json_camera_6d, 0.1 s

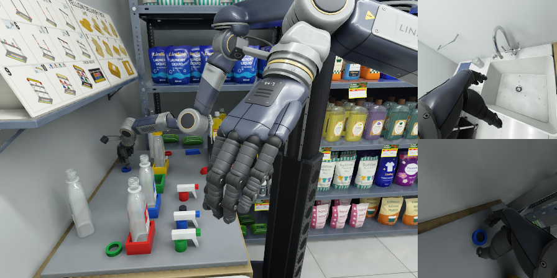R -409 116 1101, 1 93 36, -58 -29 76, 61, tips 15 9 125, 24 85 126, 6 84 126, -10 40 66, -22 39 59. L 47 59 301, 1 93 36, 72 -26 65, 96, tips 15 12 123, 21 -106 124, 4 -106 125, -13 -107 122, -28 -104 102. Base. Camera 563, -1 -93 -36
{"right": {"position": [-0.409, 0.116, 1.101], "rotation": [-0.812, 0.221, -0.541, -0.584, -0.289, 0.758], "gripper": 0.061, "thumb": [0.015, 0.009, 0.125], "index": [0.024, 0.085, 0.126], "middle": [0.006, 0.084, 0.126], "ring": [-0.010, 0.040, 0.066], "little": [-0.022, 0.039, 0.059]}, "left": {"position": [0.047, 0.059, 0.301], "rotation": [-0.696, -0.252, 0.673, 0.718, -0.259, 0.646], "gripper": 0.096, "thumb": [0.015, 0.012, 0.123], "index": [0.021, -0.106, 0.124], "middle": [0.004, -0.106, 0.125], "ring": [-0.013, -0.107, 0.122], "little": [-0.028, -0.104, 0.102]}, "base": [0.000, 0.000, 0.000]}

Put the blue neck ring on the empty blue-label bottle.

{"right": {"position": [-0.409, 0.117, 1.102], "rotation": [-0.819, 0.211, -0.534, -0.574, -0.297, 0.763], "gripper": 0.061, "thumb": [0.015, 0.008, 0.125], "index": [0.024, 0.085, 0.126], "middle": [0.006, 0.084, 0.126], "ring": [-0.010, 0.040, 0.066], "little": [-0.021, 0.039, 0.059]}, "left": {"position": [0.047, 0.059, 0.301], "rotation": [-0.696, -0.253, 0.672, 0.718, -0.259, 0.646], "gripper": 0.096, "thumb": [0.015, 0.012, 0.123], "index": [0.021, -0.106, 0.124], "middle": [0.004, -0.106, 0.125], "ring": [-0.013, -0.107, 0.122], "little": [-0.028, -0.104, 0.102]}, "base": [0.000, 0.000, 0.000]}
